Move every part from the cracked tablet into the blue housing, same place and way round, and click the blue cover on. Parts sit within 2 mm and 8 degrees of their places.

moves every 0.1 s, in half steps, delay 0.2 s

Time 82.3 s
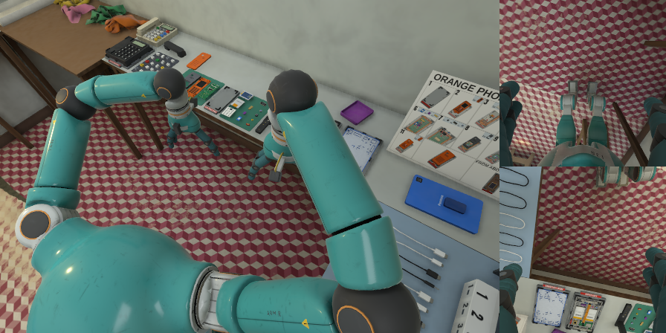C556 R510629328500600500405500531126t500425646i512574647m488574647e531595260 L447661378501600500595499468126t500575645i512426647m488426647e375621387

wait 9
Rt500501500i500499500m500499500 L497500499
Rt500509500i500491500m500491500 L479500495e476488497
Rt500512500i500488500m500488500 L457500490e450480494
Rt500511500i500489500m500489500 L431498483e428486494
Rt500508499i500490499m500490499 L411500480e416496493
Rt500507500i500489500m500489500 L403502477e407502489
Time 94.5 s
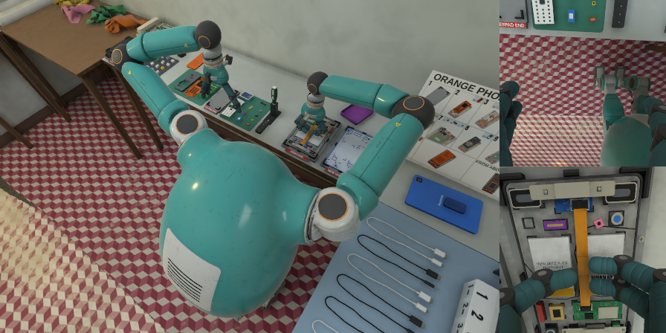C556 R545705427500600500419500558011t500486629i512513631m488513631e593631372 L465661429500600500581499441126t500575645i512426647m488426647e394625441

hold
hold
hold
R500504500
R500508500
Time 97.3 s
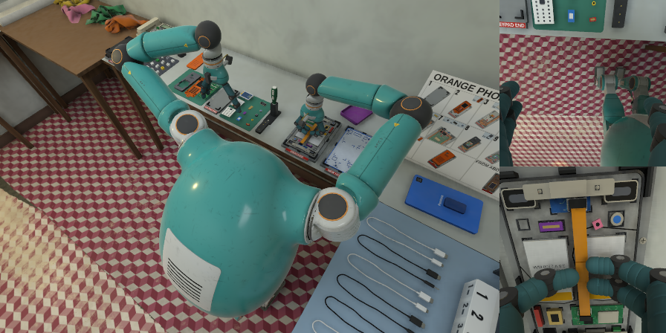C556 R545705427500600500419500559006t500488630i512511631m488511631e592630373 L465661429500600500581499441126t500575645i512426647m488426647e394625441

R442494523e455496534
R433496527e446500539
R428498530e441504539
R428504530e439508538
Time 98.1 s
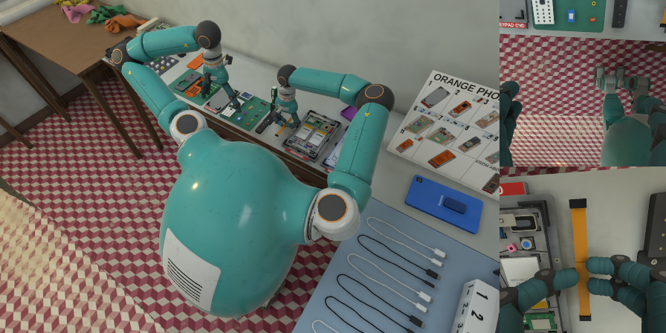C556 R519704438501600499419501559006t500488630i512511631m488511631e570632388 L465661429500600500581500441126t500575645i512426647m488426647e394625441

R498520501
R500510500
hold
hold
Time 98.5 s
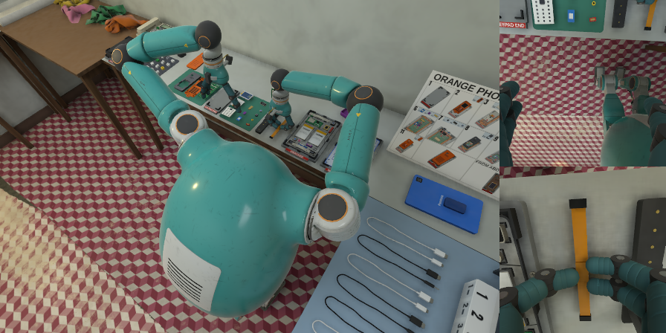C556 R517709439500600499419501559006t500488630i512511631m488511631e569634389 L465661429500600500581499441126t500575645i512426647m488426647e394625441

hold
R502506499499498498500
R502512499498498496500
R500512500
R500510500
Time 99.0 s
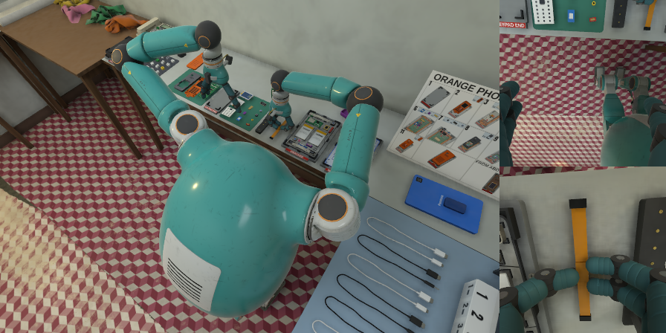C556 R517710438501600499419502558006t500488630i512511631m488511631e569635389 L465661429500600500581499441126t500575645i512426647m488426647e394625441

hold
hold
hold
Rt500503498i500498499m500498499
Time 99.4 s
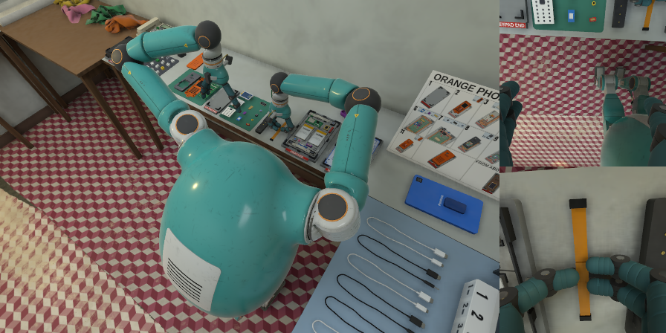C556 R517712438502600499419502558006t500488630i512511631m488511631e569636389 L465661429500600500581499441126t500575645i512426647m488426647e394625441

Rt500501500i500499500m500499500
Rt500498500i500502500m500502500
hold
Rt500498500
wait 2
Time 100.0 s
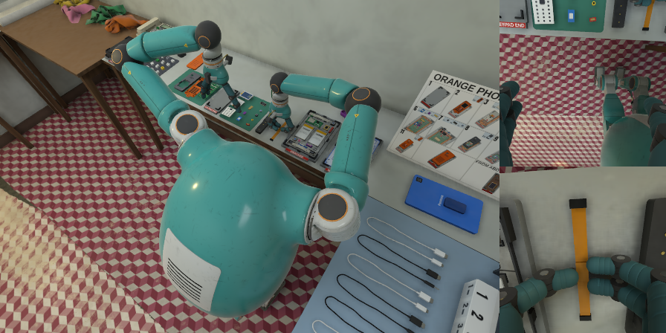C556 R517712438502600499419502558009t500486630i512513631m488513631e569636389 L465661429500600500581499441126t500575645i512426647m488426647e394625441

R500496500
R500490500
R500486500
R500490500
R500494500
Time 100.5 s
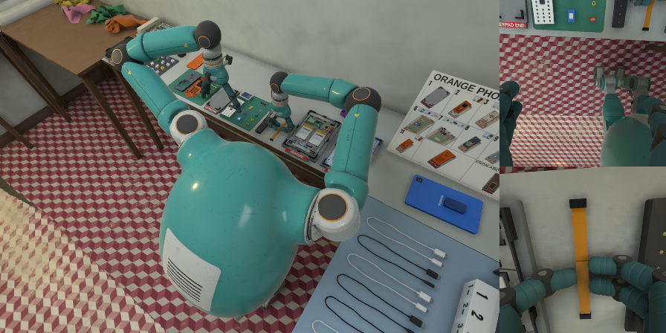C556 R517710438502600499419502558010t500486630i512513631m488513631e569635389 L465661429500600500581499441126t500575645i512426647m488426647e394625441

hold
hold
hold
R500490500t500492500i500508500m500508500
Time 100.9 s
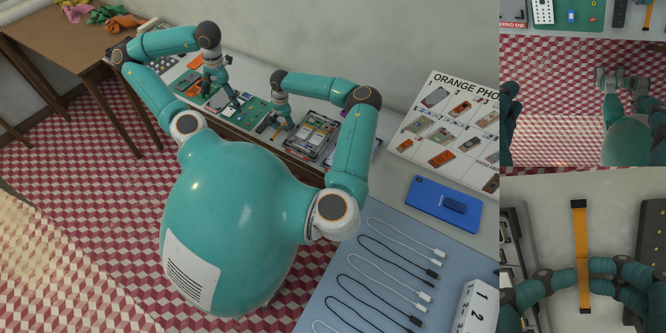C556 R517709438502600499419502558010t500486630i512513631m488513631e569635389 L465661429500600500581499441126t500575645i512426647m488426647e394625441

R504478498t500484501i500516500m500516500
R522472495t500485501i500515500m500515500
R543476492
R563484488501500502500e553486471
R575494484e559488466
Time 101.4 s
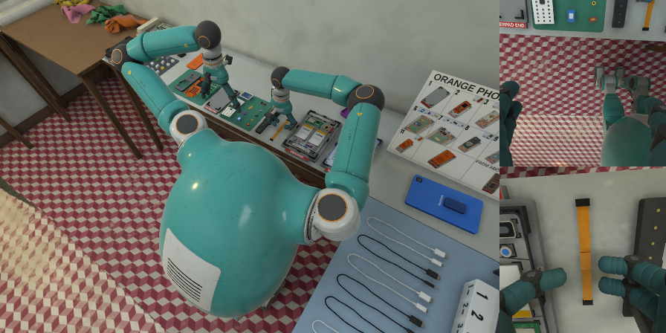C556 R520705438502600499419502558038t500472631i512527631m488527631e573632387 L465661429500600500581499441126t500575645i512426647m488426647e394625441

R573502485501500502500t500500499e555498467
R565506487e549502468
R554510491t500500499e538504474
R538512492e527506482
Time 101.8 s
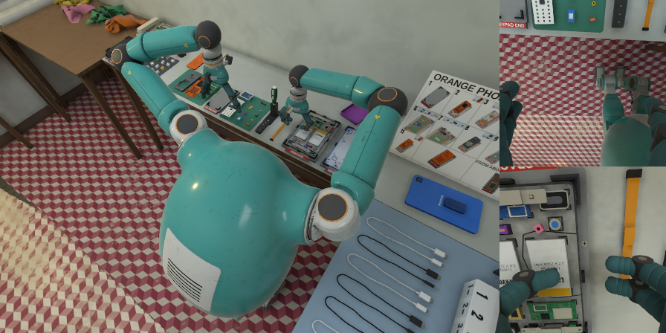C556 R536704435500600500419500558042t500470630i512529631m488529631e585631379 L465661429500600500581499441126t500575645i512426647m488426647e394625441

R522512495500500500500e517508489
R510510497e507506496
R502506499e502502499
Re498498501
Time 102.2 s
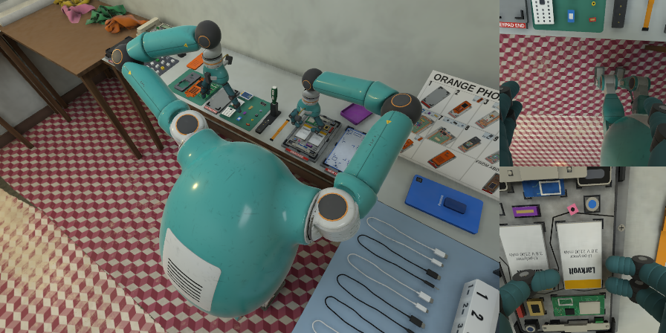C556 R543706433500600500419500558042t500470630i512529631m488529631e589632377 L465661429500600500581499441126t500575645i512426647m488426647e394625441

hold
R500502500
hold
hold
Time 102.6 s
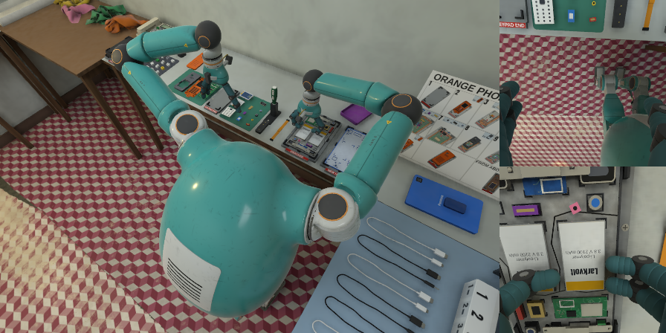C556 R543707433500600500419500558042t500470630i512529631m488529631e589632377 L465661429500600500581499441126t500575645i512426647m488426647e394625441

R499504503499502503500
R497508504
R496510502
R498508501
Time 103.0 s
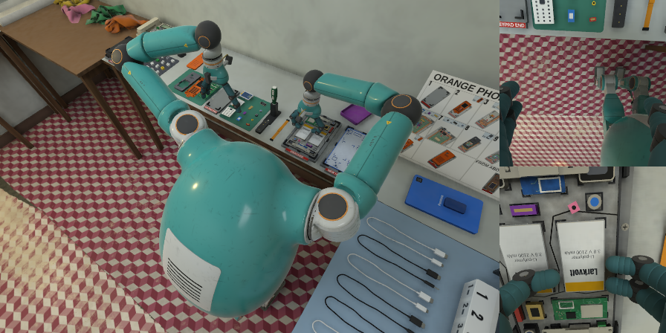C556 R543708433499600500419499559042t500470630i512529631m488529631e589633377 L465661429500600500581499441126t500575645i512426647m488426647e394625441

R500506500
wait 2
Rt500505500i500495500m500495500
hold
Rt500505500i500495500m500495500
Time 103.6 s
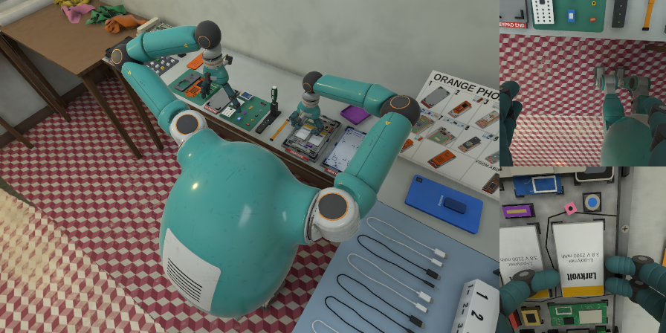C556 R542709434499600500419500559042t500470629i512529631m488529631e589634377 L465661429500600500581499441126t500575645i512426647m488426647e394625441

Rt500500499i500499499m500499499
Rt500502499i500498499m500498499
Rt500503498m500498499
R502498499i500498499m500497499
R502494499t500504498i500497499
R502488499m500496499
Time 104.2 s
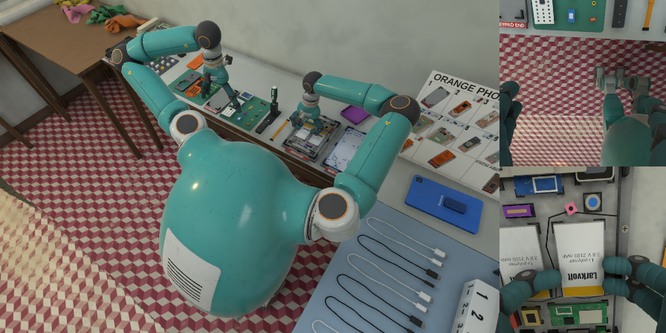C556 R542709434499600500419499559037t500472630i512526630m488526631e589634377 L465661429500600500581499441126t500575645i512426647m488426647e394625441

R504482498t500505498
R512482492
R526484480
R545488466
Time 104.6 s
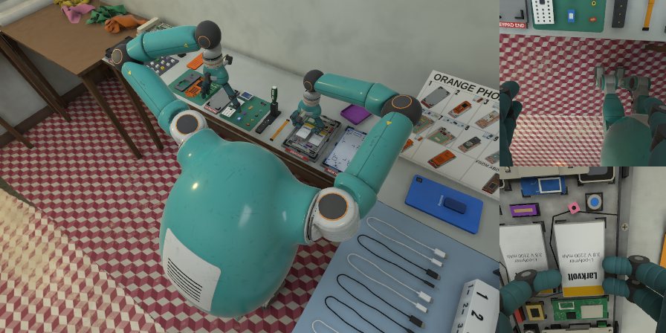C556 R543706433499600500419499559037t500472629i512526631m488526631e590632376 L465661429500600500581499441126t500575645i512426647m488426647e394625441

R562494455e551486445
R576498446e553488437
R584498439e555490427
R582500440
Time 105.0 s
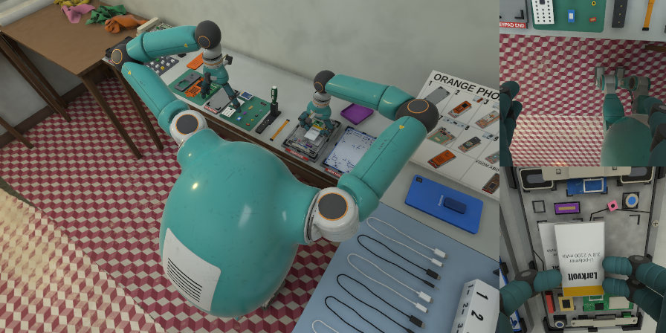C556 R554704425499600500419499559037t500472629i512526631m488526631e600630365 L465661429500600500581499441126t500575645i512426647m488426647e394625441

R576502446
R561506456
R545508468
R528508481
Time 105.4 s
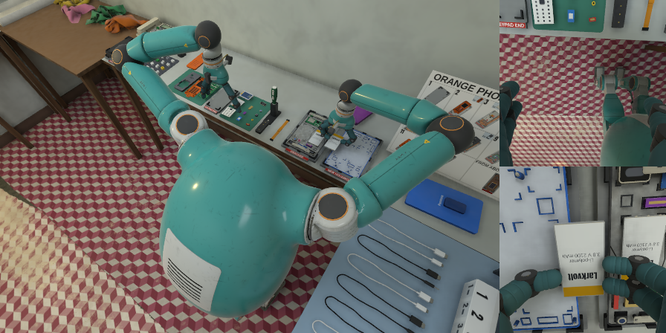C556 R572704413499600500419499559037t500472629i512526631m488526631e610630349 L465661428501600500581499441126t500575645i512426647m488426647e394625441

R515508490
R506508495
hold
hold
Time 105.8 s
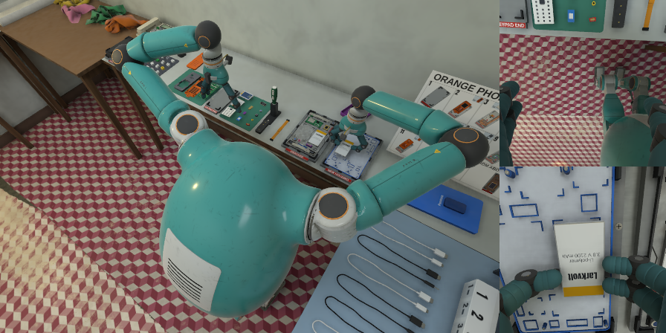C556 R577706409499600500419499559037t500472629i512526631m488526631e612631345 L465661429500600500581499441126t500575645i512426647m488426647e394625441

hold
R500504500
R500508500
R500512500503498501500
R500510500
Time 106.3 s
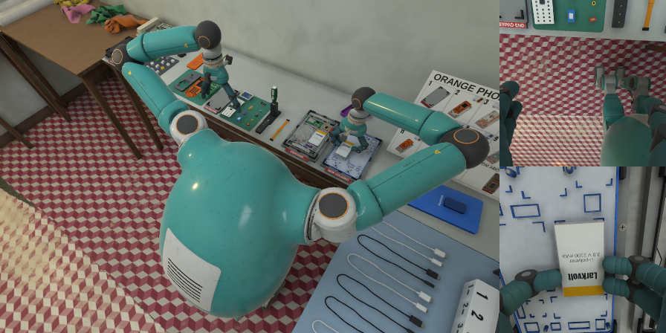C556 R577707408499600500419499559037t500472629i512526631m488526631e613631345 L465661429500600500581499441126t500575645i512426647m488426647e394625441

R500504500500500500500
hold
hold
Rt500502499i500498499m500498499
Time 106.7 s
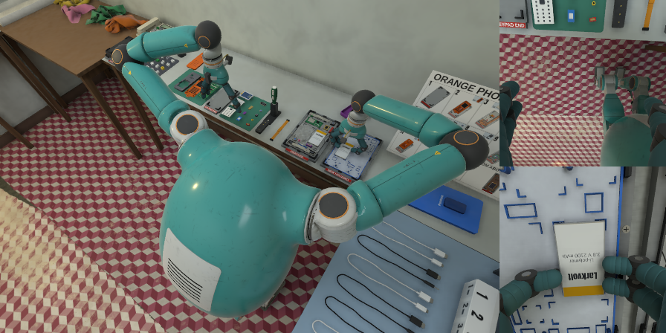C556 R577709408499600501419499559037t500472629i512526631m488526631e613632345 L465661429500600500581499441126t500575645i512426647m488426647e394625441

Rt500499500i500499500m500499500
Rt500498500i500502500m500502500
Rt500497500i500503500m500503500
Rt500498500
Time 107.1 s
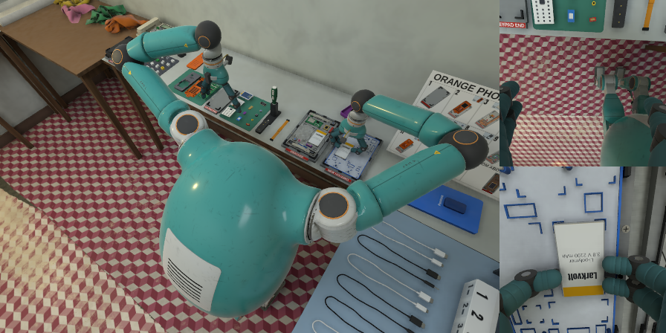C556 R577709409499600501419499559038t500471629i512526631m488526631e613632345 L465661429500600500581499441126t500575645i512426647m488426647e394625441

hold
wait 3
R500496500
R500490500t500501500
R500486500
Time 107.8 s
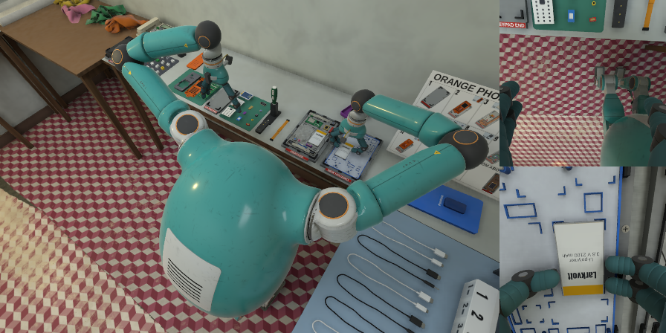C556 R577708409499600501419499559043t500469629i512529631m488529631e613632345 L465661429500600500581499441126t500575645i512426647m488426647e394625441

R500488500
hold
hold
hold
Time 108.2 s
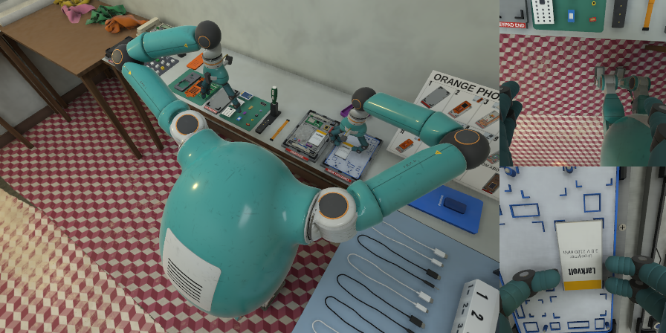C556 R577706409499600501419499559042t500470629i512529631m488529631e613631344 L465661429500600500581499441126t500575645i512426647m488426647e394625441

R493494504
R483488511e490490516
R468488521e483486529
R455490525
R444494531
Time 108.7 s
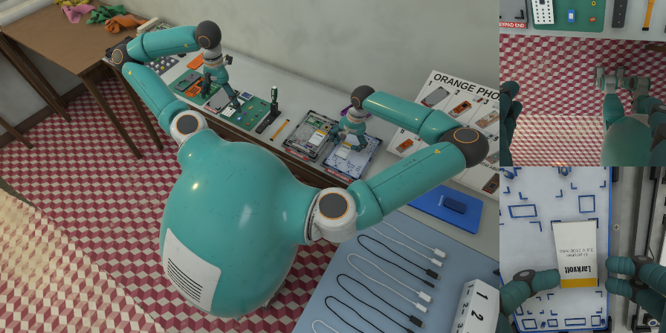C556 R575704410499600501419499559042t500470629i512529631m488529631e611629348 L465661429500600500581500441126t500575645i512426647m488426647e394625441

R440498537
R440504537499500498500
R445506533
R456508524e471502540
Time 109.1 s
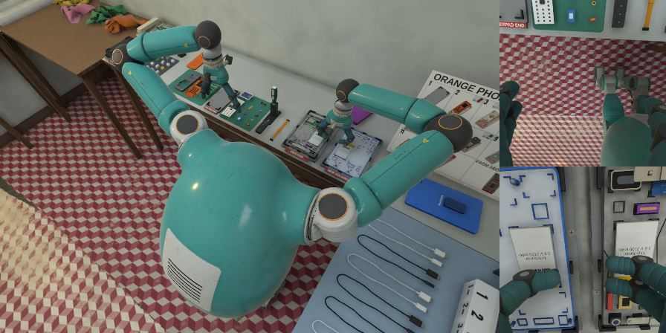C556 R562703417499600500419499559042t500470629i512529631m488529631e604630360 L465661429500600500581500441126t500575645i512426647m488426647e394625441

R469512518e478498527
R481512512e485502519
R491510505
R498508501
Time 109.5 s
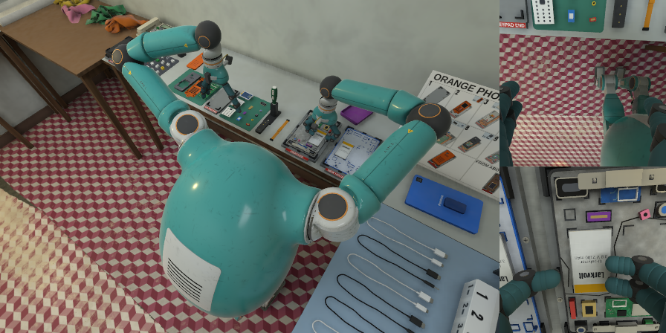C556 R554706422500600500419500559042t500470629i512529631m488529631e599630366 L465661429500600500581500441126t500575645i512426647m488426647e394625441

hold
hold
hold
R500504500
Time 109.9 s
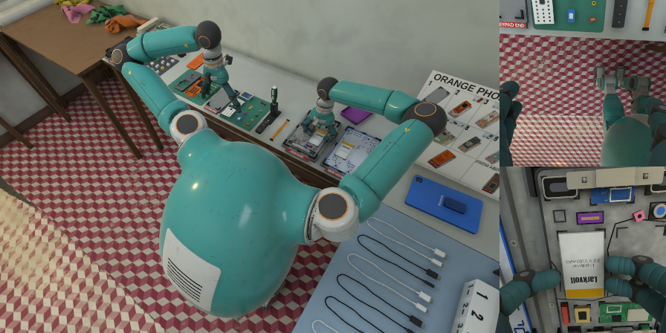C556 R553707423500600500419500559042t500470629i512529631m488529631e599631367 L465661429500600500581499441126t500575645i512426647m488426647e394625441

R498508501
R498510501
R500508500
hold
R500502500
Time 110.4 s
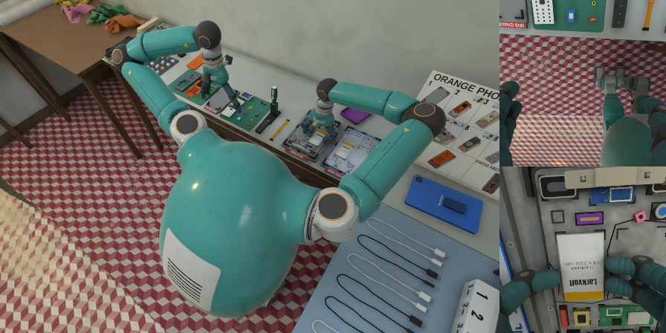C556 R553708423500600500419500559042t500470629i512529631m488529631e599632367 L465661429500600500581499441126t500575645i512426647m488426647e394625441

hold
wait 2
Rt500505500i500495500m500495500
hold
Ri500495500m500495500
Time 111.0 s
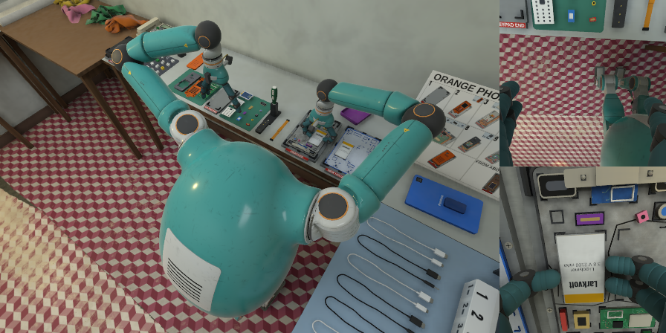C556 R553709423500600500419500559040t500471629i512528631m488528631e599632367 L465661429500600500581499441126t500575645i512426647m488426647e394625441

Rt500500499i500499499m500499499
Rt500502499i500498499m500498499
Rt500504498i500497498m500497498
R500498500
R500494500
R500488500
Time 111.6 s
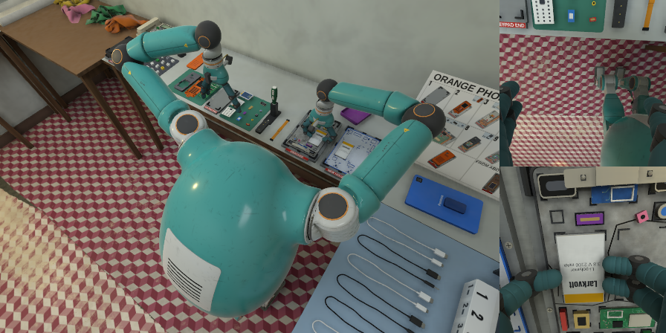C556 R553709423500600500419500559037t500472630i512526631m488526631e599632367 L465661429500600500581499441126t500575645i512426647m488426647e394625441

R502482499
R512482492
R528484479
R545488466
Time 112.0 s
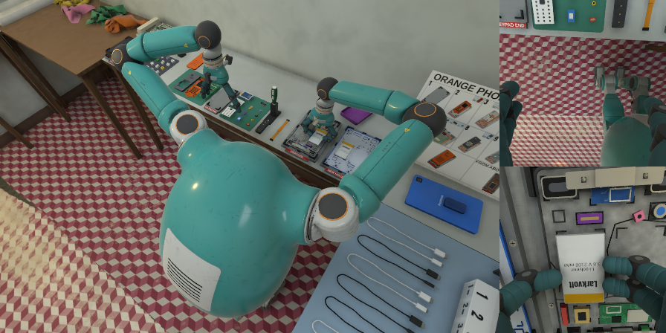C556 R553706423500600500419500558037t500472630i512526630m488526630e600630366 L465661429500600500581499441126t500575645i512426647m488426647e394625441

R562492455
R576496446e543492426
R585500441e543496417
R583500442e538498416
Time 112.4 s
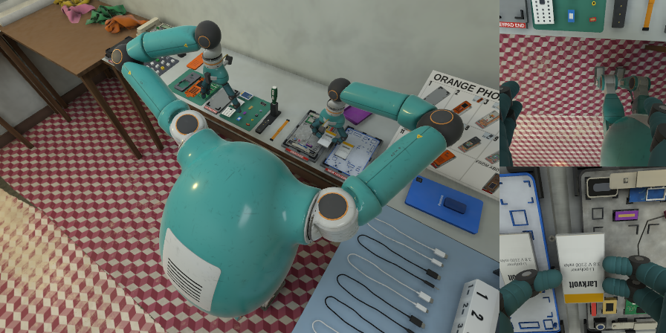C556 R565704414500600500419500559037t500472630i512526630m488526630e608629353 L465661429500600500581499441126t500575645i512426647m488426647e394625441

R577504445e532504421
R562504455e522506437
R545508468e512502458
R528510479
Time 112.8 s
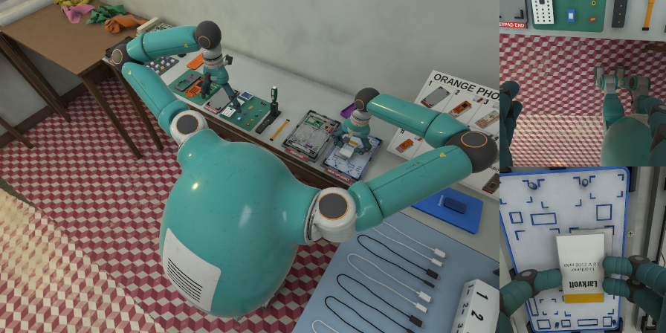C556 R582704402500600500419500559037t500472630i512526630m488526630e615629336 L465661428500600500581499441126t500575645i512426647m488426647e394625441

R515508490
R506508495
R502504499
hold
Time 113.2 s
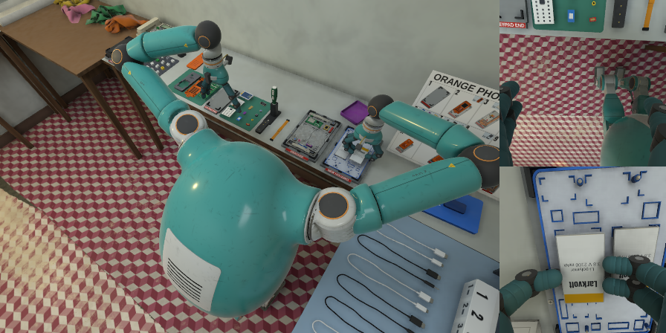C556 R587706398500600500419500559037t500472630i512526630m488526630e616630332 L465661429500600500581499441126t500575645i512426647m488426647e394625441

hold
hold
R500504500499498498500
R500510500
R499512498499500498500
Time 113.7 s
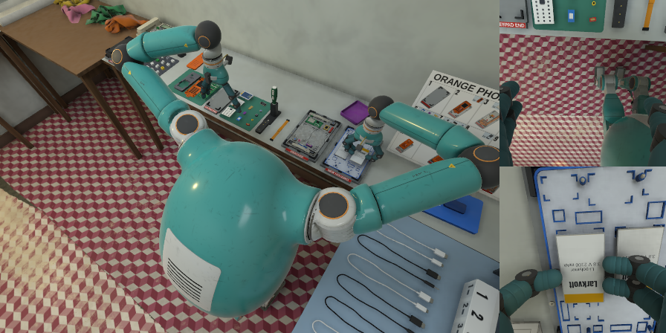C556 R587707398500600500419500558037t500472630i512526630m488526630e616630332 L465661429500600500581499441126t500575645i512426647m488426647e394625441

R500508500
R500504500
R500502500
hold
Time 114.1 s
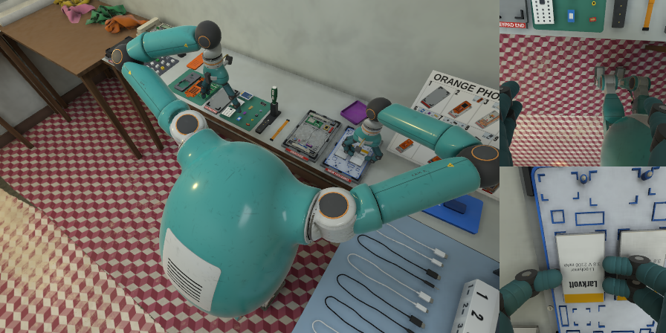C556 R587708398501600500419501558037t500472630i512526630m488526630e616631333 L465661429500600500581499441126t500575645i512426647m488426647e394625441

hold
Ri500498500m500498500
Rt500501500i500499500m500499500
Rt500499500i500501500m500501500
Rt500497500i500502500m500502500
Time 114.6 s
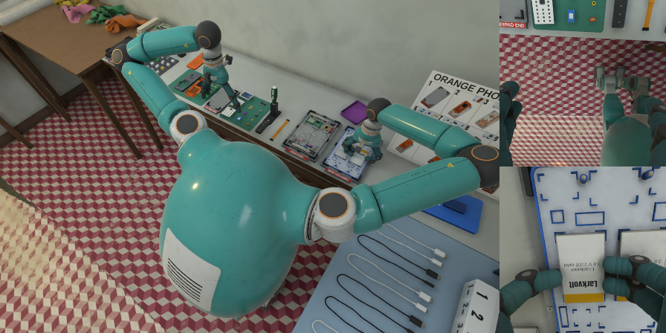C556 R587709398501600500419501558037t500472630i512526631m488526631e616631333 L465661429500600500581499441126t500575645i512426647m488426647e394625441

hold
Ri500502500m500502500
hold
R500496500
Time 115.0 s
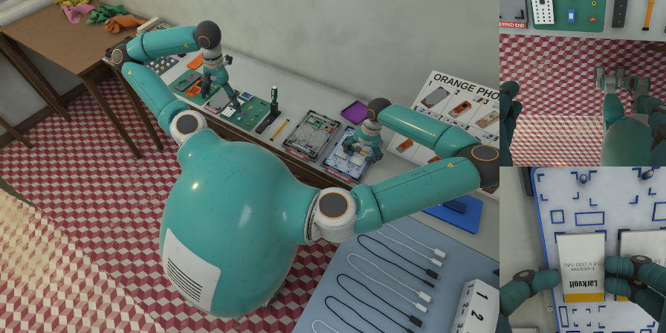C556 R587709398501600500419501558042t500469630i512528631m488528631e616631333 L465661429500600500581499441126t500575645i512426647m488426647e394625441

R500492500
R500488500
R500488500
R500492500
hold
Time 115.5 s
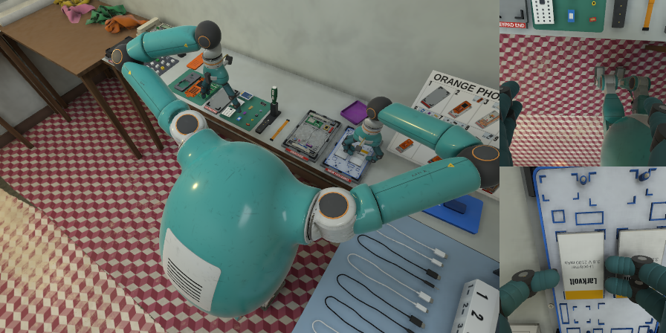C556 R587707398501600500419501558042t500469630i512529631m488529631e616630332 L465661429500600500581499441126t500575645i512426647m488426647e394625441

hold
hold
R496492509t500510500i500492500m500492500
R489486519t500514500i500488500m500488500
R481488532i500488500m500488500
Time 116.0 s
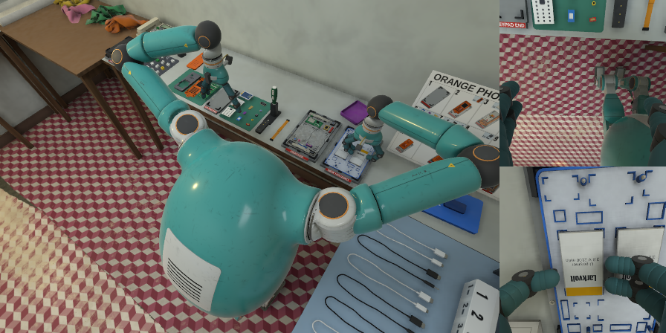C556 R587705399501600500419501558040t500471630i512528631m488528631e616630333 L465661428500600500581499441126t500575645i512426647m488426647e394625441

R473492548t500508500i500488500m500488500
R466494560t500505500i500495500m500495500
R461498569501500502500t500505500i500495500m500495500e471498571
R458500573t500497499i500497499m500497499
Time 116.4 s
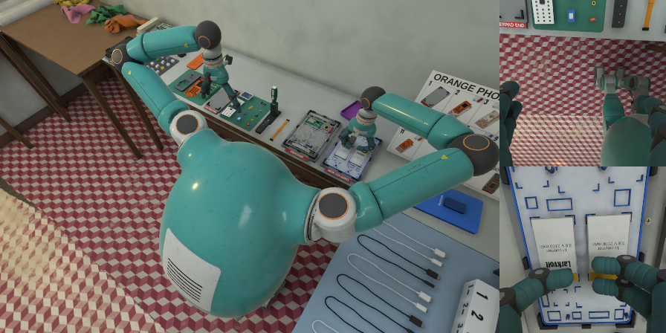C556 R581703408501600499419501558013t500484630i512514631m488514631e613630343 L465661429500600500581500441126t500575645i512426647m488426647e394625441

R459500570t500506494i500489495m500489495
R462502566t500501499i500499499m500499499
R466508560t500510495i500494496m500494496
R473510548t500500503i500503503m500503503
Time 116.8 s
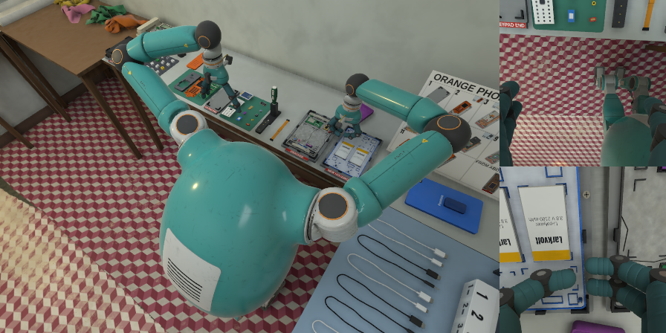C556 R573703424500600499419501558002t500488627i512507628m488507628e605631359 L465661429500600500581500441126t500575645i512426647m488426647e394625441

R481512532t500503499i500497500m500497500
R489512519t500497503i500503503m500503503
R497510508
R499506503t500498502
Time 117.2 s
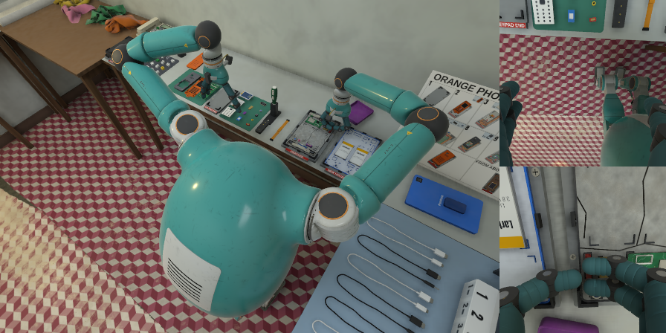C556 R568706432500600500419500558000t500490627i512507629m488507629e600634366 L465661429500600500581499441126t500575645i512426647m488426647e394625441

hold
Ri500501500m500501500
hold
R500500500501502502500
R500504500e499496498
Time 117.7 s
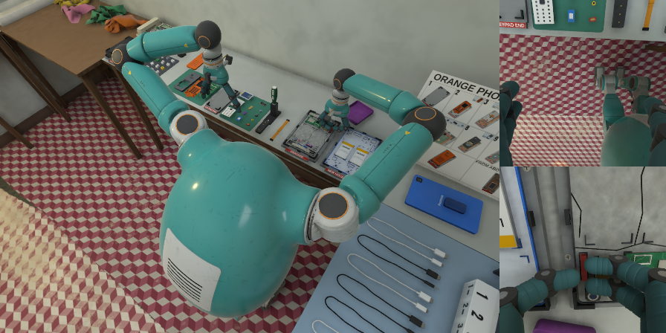C556 R568707432500600500419500558004t500488629i512510631m488510631e600634366 L465661429500600500581499441126t500575645i512426647m488426647e394625441

R500508500
R498510501
R500510500
hold
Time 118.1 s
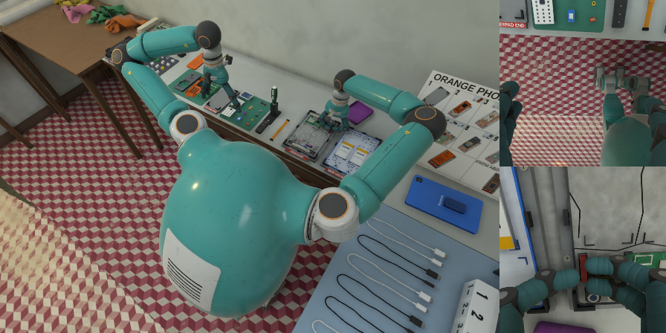C556 R568708432499600500419499559005t500488629i512510631m488510631e600634367 L465661429500600500581499441126t500575645i512426647m488426647e394625441

hold
hold
Rt500505500i500495500m500495500
hold
Rt500505500i500495500m500495500
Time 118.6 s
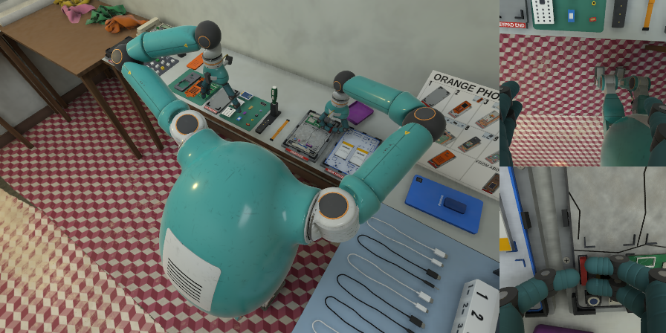C556 R568709432499600500419499559003t500489629i512509630m488509631e600635367 L465661429500600500581499441126t500575645i512426647m488426647e394625441

Rt500501499i500499499m500499499
R500502500t500503497i500498498m500498498
Rm500497497
Rt500504497i500497498
